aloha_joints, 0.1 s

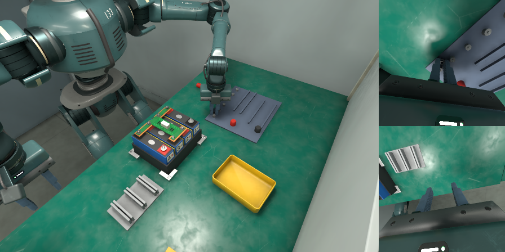R joints 101 75 -90 110 -84 100 -150, 400 -372 991, 0 0 -100, 8 -100 0, 46. L joints 80 51 -96 107 -100 79 6, 433 218 820, 0 -1 -100, 78 62 -1, 9. Torso joints 353. Base. Camera 791 -312 1425, -47 49 -73, 76 65 -4
[1.400, 0.882, -1.677, 1.861, -1.741, 1.373, 0.102, 0.08, 1.770, 1.314, -1.568, 1.913, -1.460, 1.739, -2.616, 0.42, 0.353, 0.000, 0.000, 0.000]

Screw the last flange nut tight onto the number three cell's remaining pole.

[1.412, 0.885, -1.669, 1.870, -1.730, 1.388, 0.105, 0.00, 1.770, 1.314, -1.568, 1.914, -1.460, 1.738, -2.616, 0.42, 0.353, 0.000, 0.000, 0.000]
